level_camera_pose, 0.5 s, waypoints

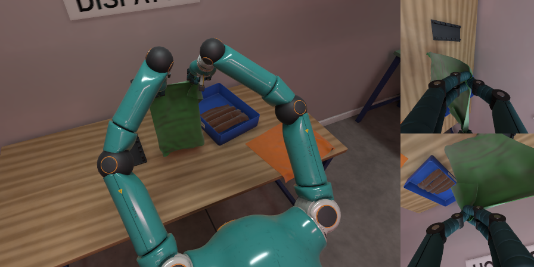R -8 528 788, -20 79 58, -98 -18 -9, 0, tips 0 -4 146, 12 1 145, -12 6 149. L -156 527 727, -22 80 56, -30 -60 74, 0, tips 0 6 145, 12 -2 146, -12 -3 147. Base. Camera 977, 1 72 69, 100 -1 0
R498632447480579558402482491000t500500500i500500500m500500500 L461632432478580556470440574000t500500500i500500500m500500500 B500500500

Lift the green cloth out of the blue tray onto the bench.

R498634447480581555404473505000t500512494i500495498m500485494 L460634431479582554469442576000t500489495i500508496m500509496
